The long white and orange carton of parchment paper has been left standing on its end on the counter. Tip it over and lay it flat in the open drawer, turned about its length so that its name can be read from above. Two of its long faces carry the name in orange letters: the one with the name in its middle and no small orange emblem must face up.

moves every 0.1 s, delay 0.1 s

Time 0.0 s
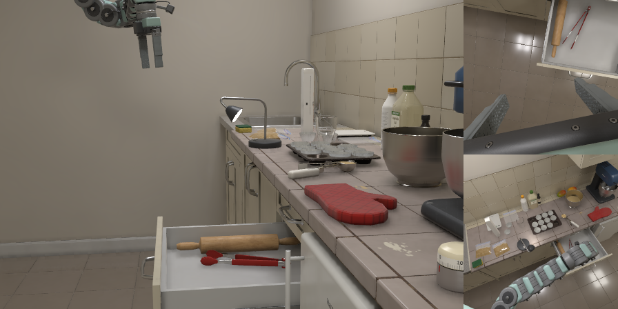C509 R435500693507600501549497413110e418429745

hold
B502500501
B506501502
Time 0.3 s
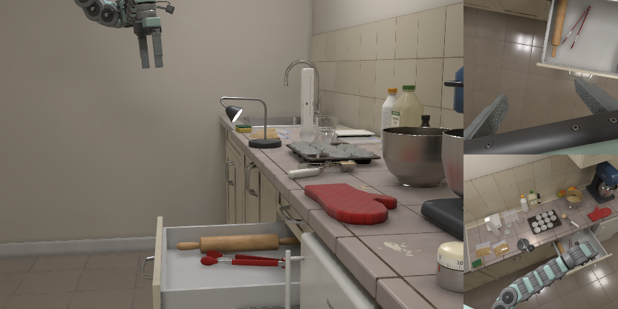C509 R435500693507600501549497413110e418429745

B513503504
B520505507
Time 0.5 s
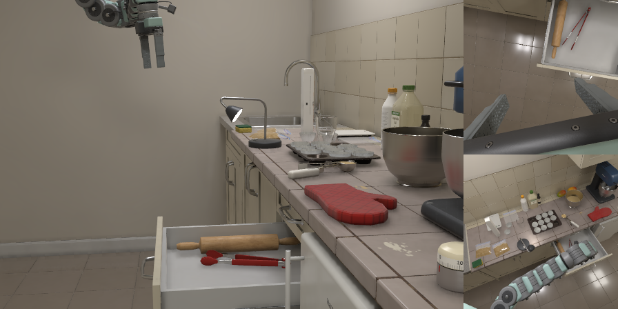C509 R437500694507600501549497413110e419429746

B526507509
B532508511
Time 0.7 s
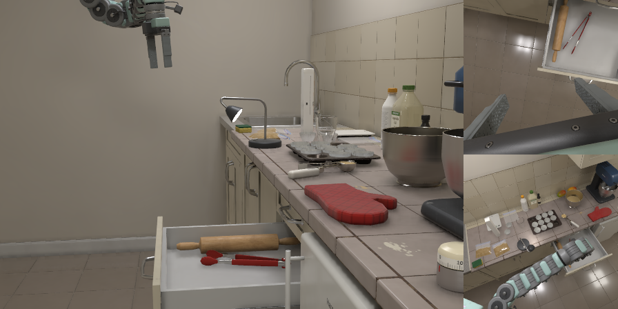C509 R443500697507600501550497414110e424429748

B538509513
B543510515
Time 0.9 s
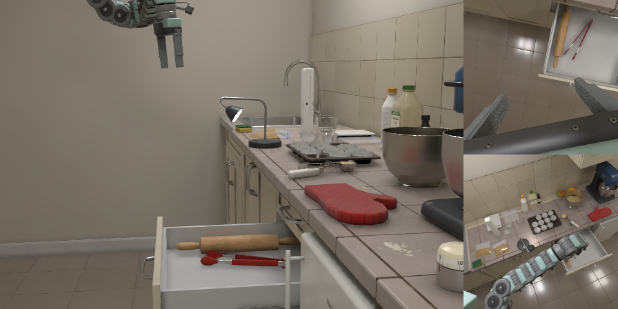C509 R453500702507600501552497415110e431429752

B548512516
B553513518
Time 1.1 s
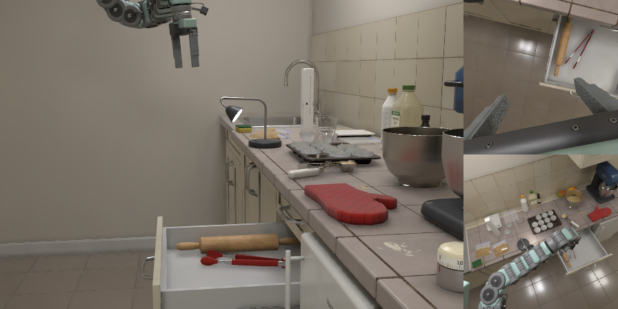C509 R465500708507600501554497416110e442429758

B557514519
B560515521
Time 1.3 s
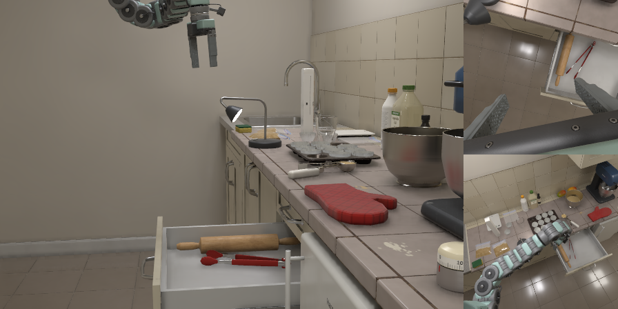C509 R480500717507600502556497417110e455429765

B562516522
B565516523
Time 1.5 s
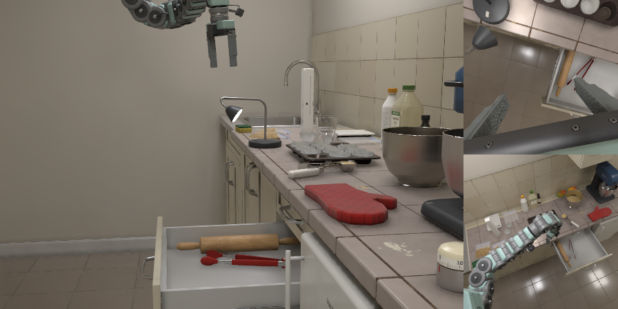C509 R497500727507600502559497419110e470429774

B567517523
B569517523
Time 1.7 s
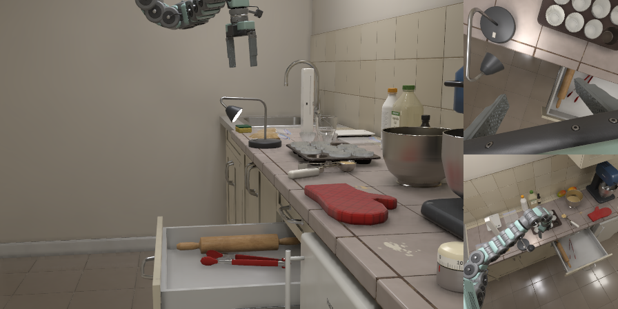C509 R514500738507600502562497421110e485429785

B570517524
B570518524
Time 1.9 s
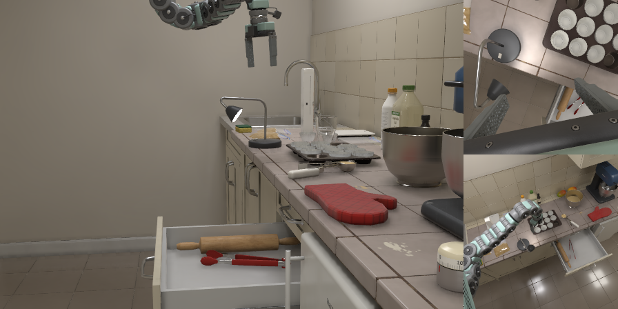C509 R532500751507600502565497424110e501429796

B569518524
B567517523
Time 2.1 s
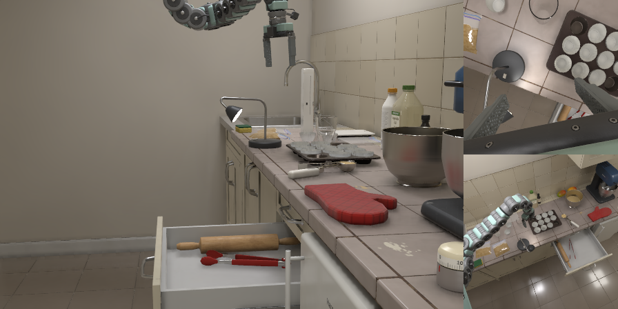C509 R550500764507600503567497426110e517429808

B565516522
B563516522
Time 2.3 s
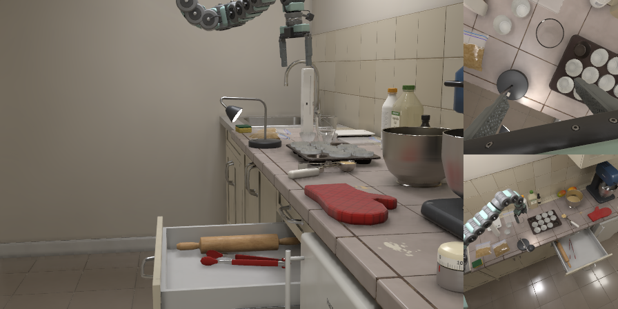C509 R566500778507600503570497429110e532429821

B561515521
B558514520
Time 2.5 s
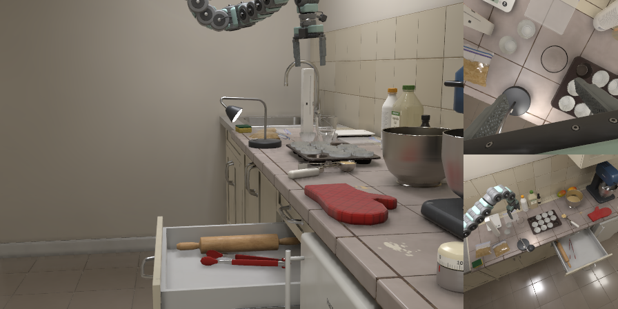C509 R581500791507600503572497431110e546429833

B554513518
B549512517
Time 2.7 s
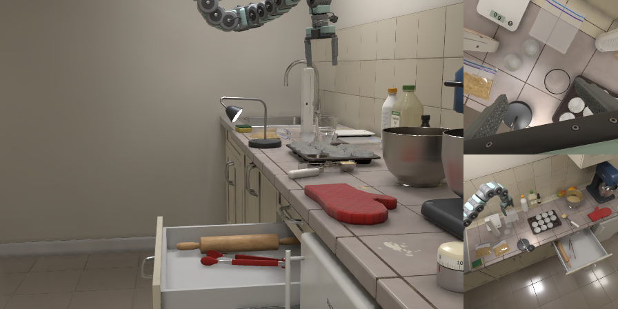C509 R594500803507600503574497433110e558429845

B544511515
B538510513
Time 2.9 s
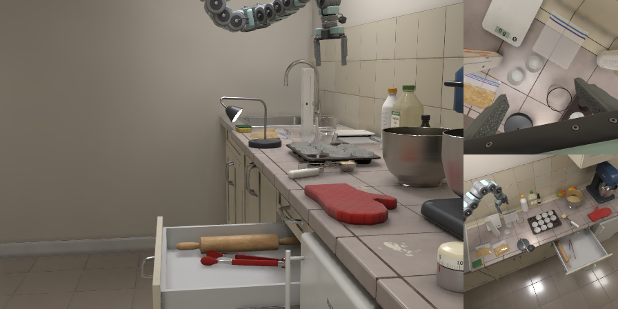C509 R605500814506600503576497435110e568429855

B533508511
B527506510
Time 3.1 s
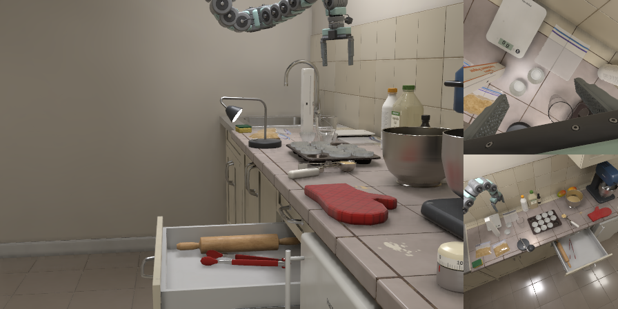C509 R613500822506600504577497437110e576429863

B521505508
B515504505
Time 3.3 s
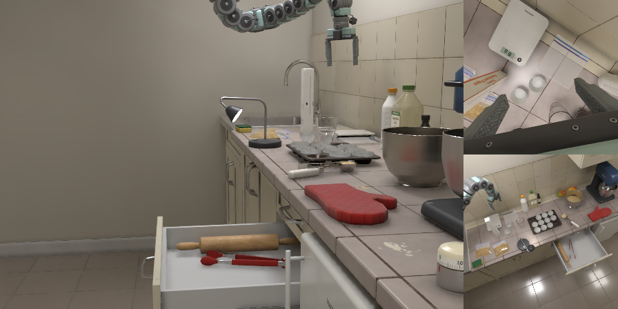C509 R618500828506600504578497438110e582429869

B509502502
hold
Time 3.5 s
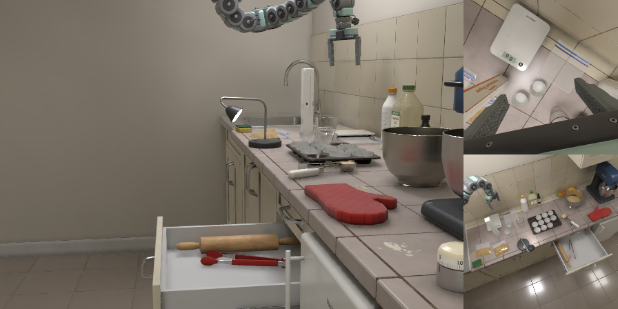C509 R621500831506600504579497438110e585429873

hold
hold
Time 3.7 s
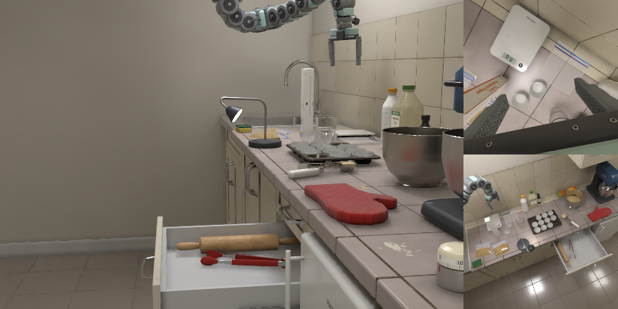C509 R621500831506600504579497438110e585429873

hold
R501505499499503502500
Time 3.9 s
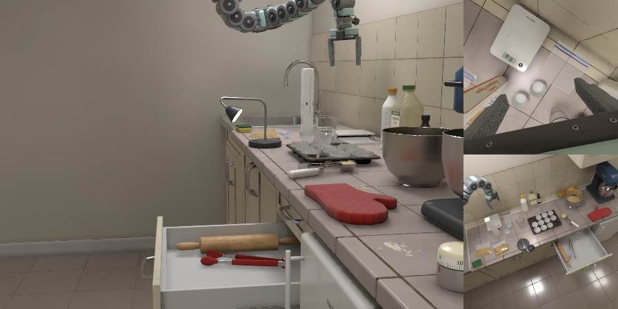C509 R621500831506600504579497438110e585429873

R503512497498506504500
R504520496496510507500
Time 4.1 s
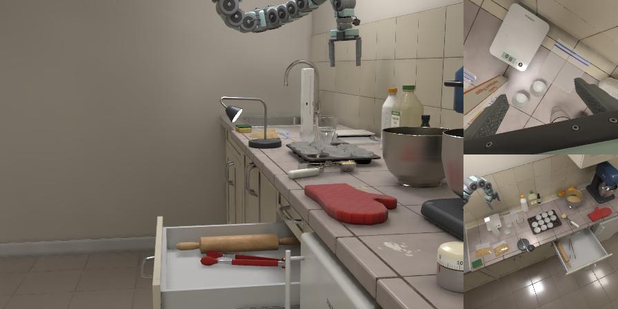C509 R621502831505600503577498436110e586429873

R505525495494513509500
R505530495493514509500
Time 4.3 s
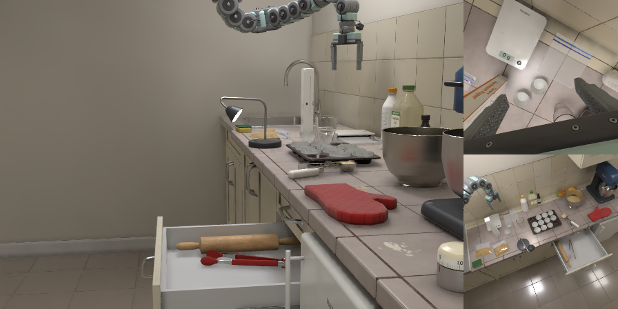C509 R622506830499600500571501430110e588431873

R504532495493514509500
R502530498494513510500
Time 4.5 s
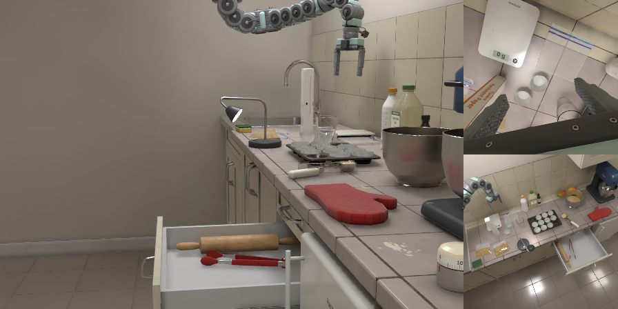C509 R623513829492600495564501423110e592435873

R502526499495513510500
R497524501495513510500
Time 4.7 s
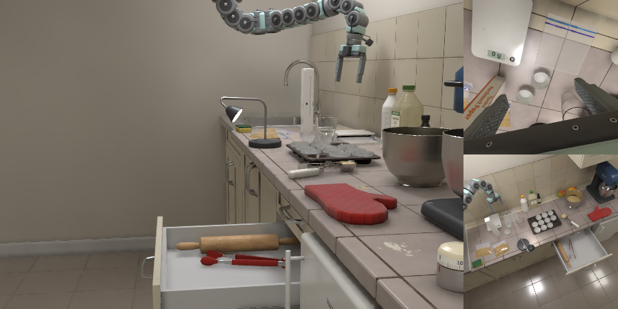C509 R624519829483598492556503417110e596439873

R490523504495512510500
R483519510495512510500e507507501
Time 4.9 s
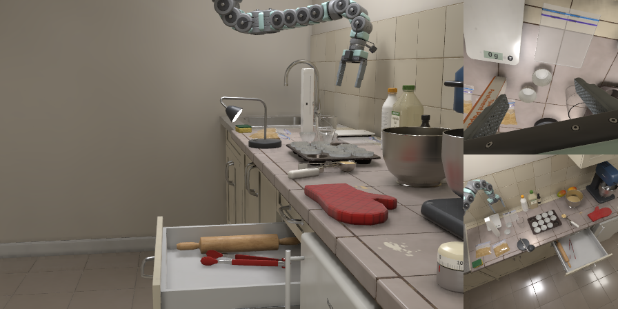C509 R623524829475596490547503412110e599442870

R479512513494513510500e507498506
R477507517494513511500e508494511
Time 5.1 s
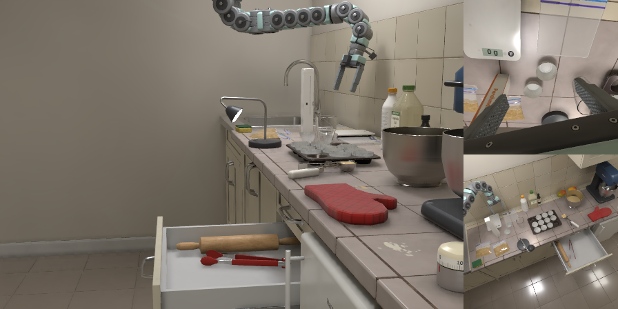C509 R619527831467594489539503408110e600445870

R474506519494513511500e509496514
R476503520495511510500
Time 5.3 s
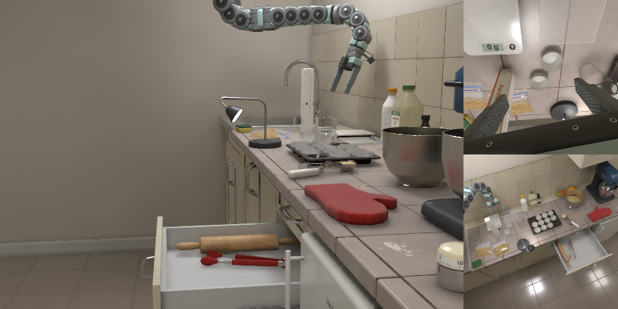C509 R614530835458590488530501405110e602444872

R483498516496508507500
R491499509498504504500
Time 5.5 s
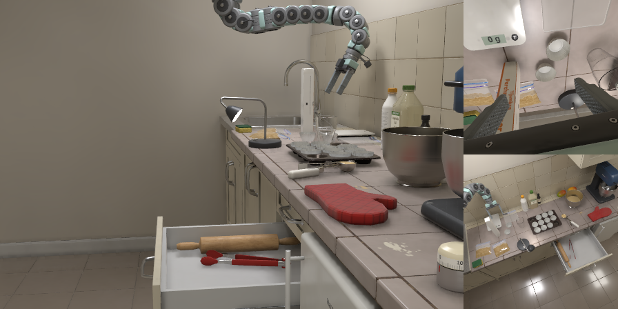C509 R609530839452587488522499403110e604443876

R496500504
hold
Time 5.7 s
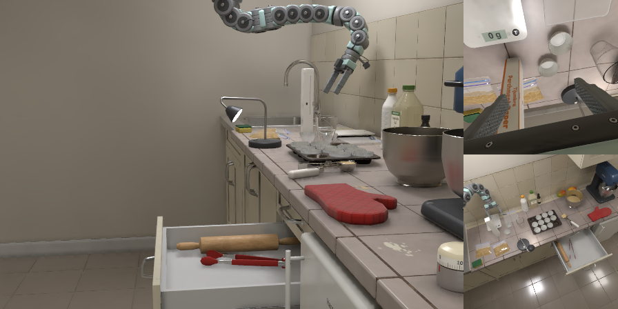C509 R607530840450586488520499402110e604442877

hold
hold
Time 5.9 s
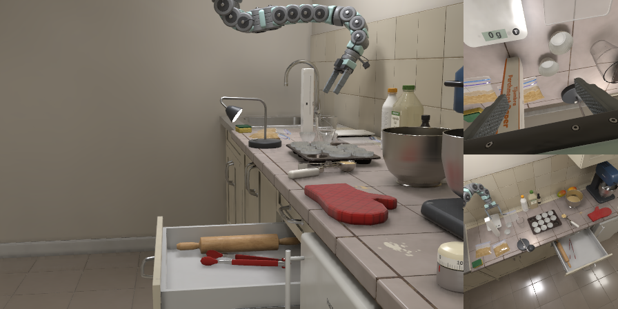C509 R607530840450586488520499402110e604442877

R495503505500501502500
R489505512499501505495
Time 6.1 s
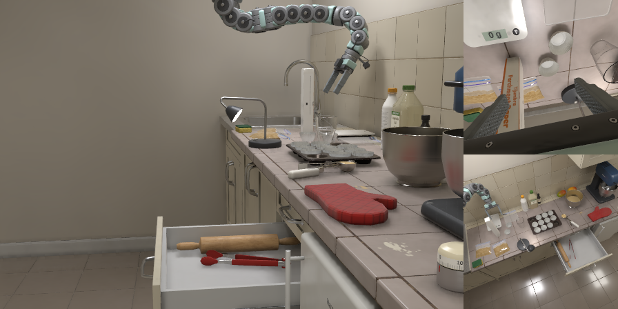C509 R607530840449586488520499402110e604442877

R481507521499502508500
R477508526499503510490
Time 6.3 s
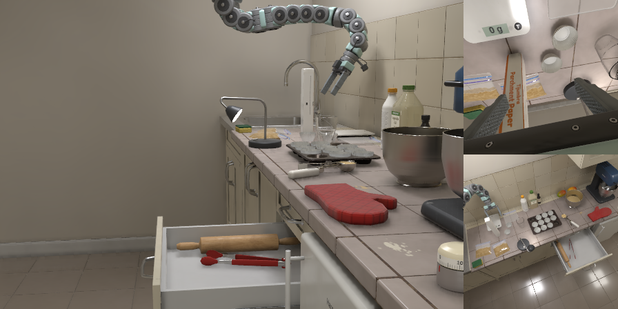C509 R604531844445583488519499402110e605443879

R474510527499503511500
R474511525499503510489
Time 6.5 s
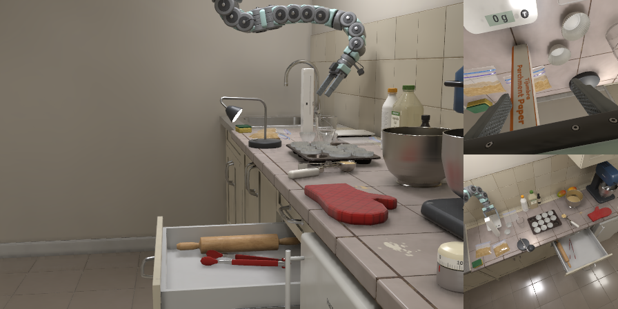C509 R598533849439578489517499401100e606444882

R477513518499502508500
R479516510500501506485
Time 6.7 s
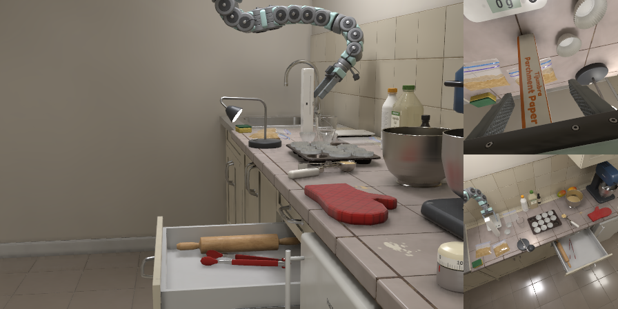C509 R593536854434574490515499401089e606446885

R480518504500501503500
R482517500500501501490
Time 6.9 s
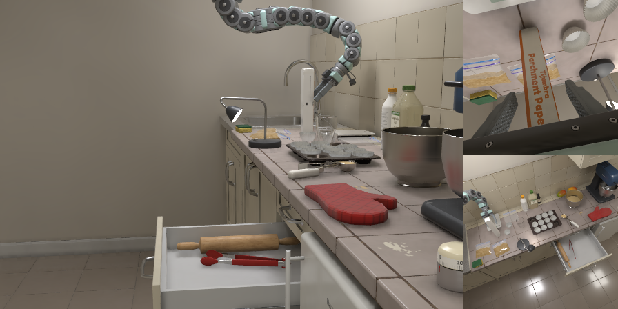C509 R589539856431572490515500401077e606449886

R486514499e496505492
R490510499500500501500e498503494
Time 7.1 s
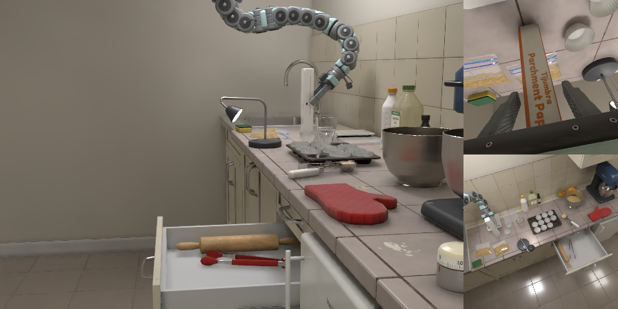C509 R585543856430571490514500401070e605451886

R495506499
hold
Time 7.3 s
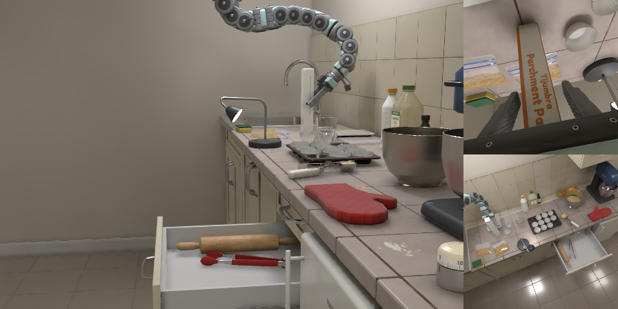C509 R583545855430571490514500401070e605451884

hold
hold
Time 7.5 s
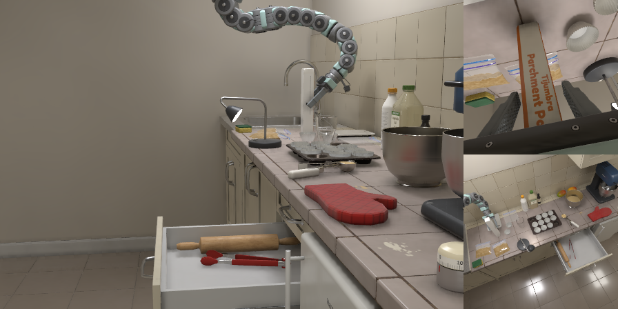C509 R583545855430571490514500401070e605452884

hold
R500500500500500500475
hold
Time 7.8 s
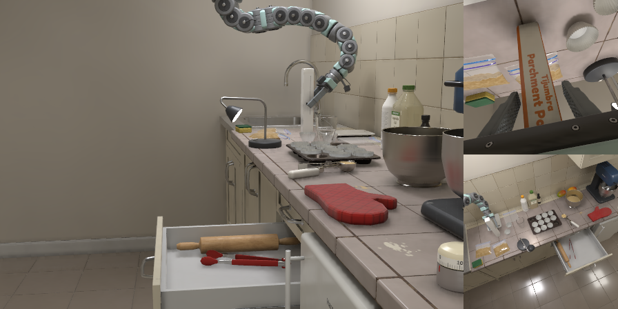C509 R583545855430571490514500401070e605452884

hold
hold
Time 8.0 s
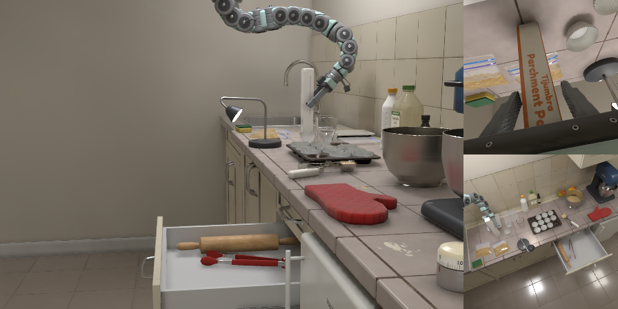C509 R583545855430571490514500401062e605452884

hold
hold
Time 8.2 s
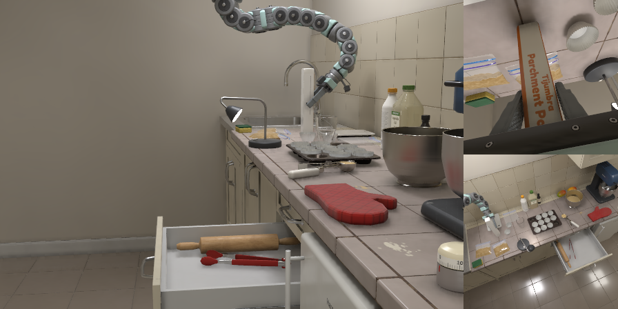C509 R583545855430571490514500401048e605452884

R500500500500500500496
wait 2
Re501497494
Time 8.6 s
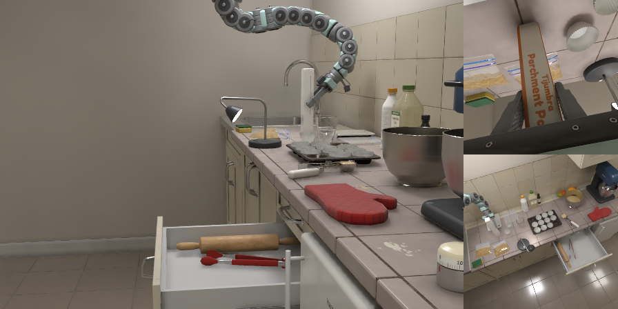C509 R583545855430571490514500401047e605452884

hold
R500500499
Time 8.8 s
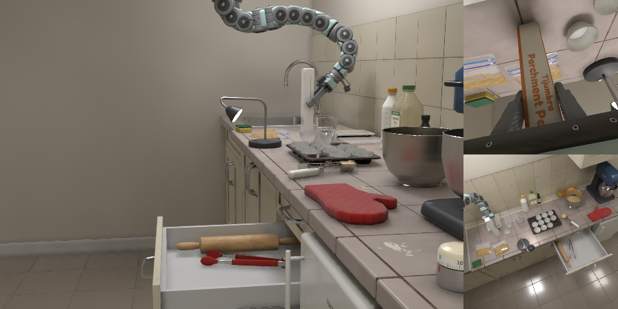C509 R583545855430570490514500401047e605452883

Re498498493
hold
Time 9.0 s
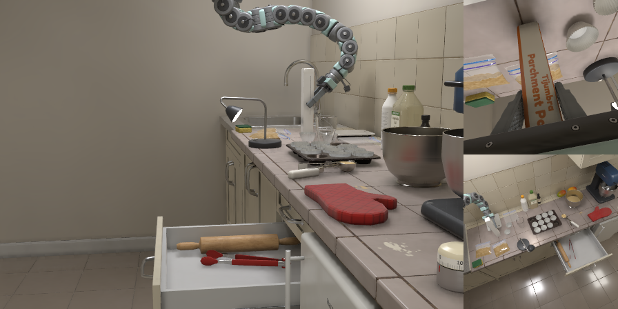C509 R583545856430570490514500401047e605451883

Re495498491
hold
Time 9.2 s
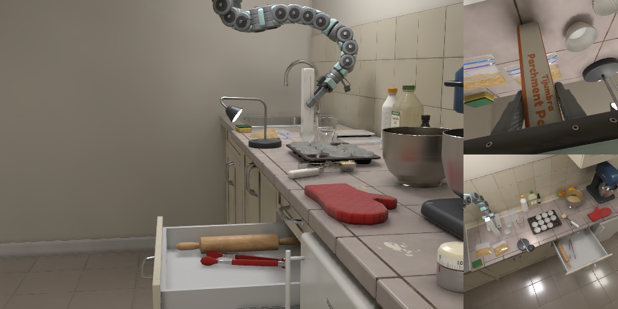C509 R583545855430571490514500401047e605451881

hold
R500498500e497500495
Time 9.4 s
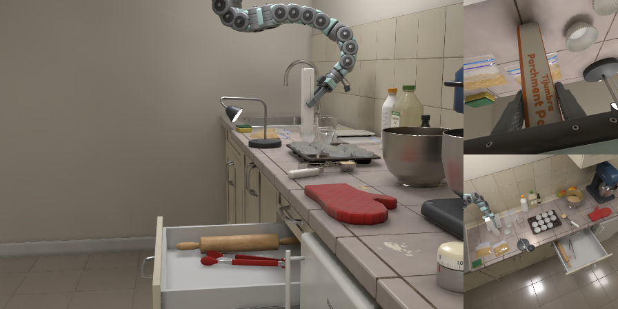C509 R583545855430571490514500401047e604451880

R499492500e496493495
R499484498
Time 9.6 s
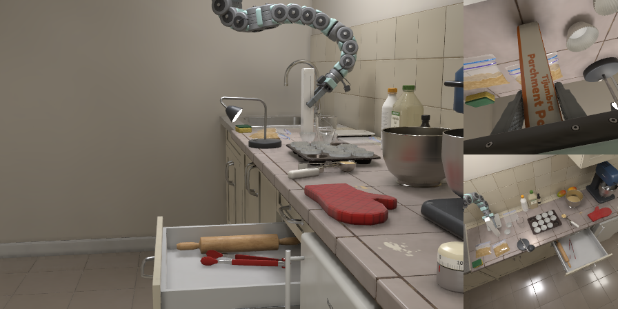C509 R583544855430570490514500401047e603451879

R503474499
R505470495501500499500
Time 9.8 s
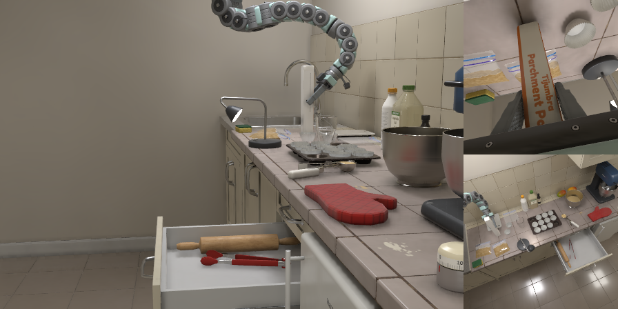C509 R583540855430571490514500401047e603447879

R513475485503499496500
R524482474504497492500
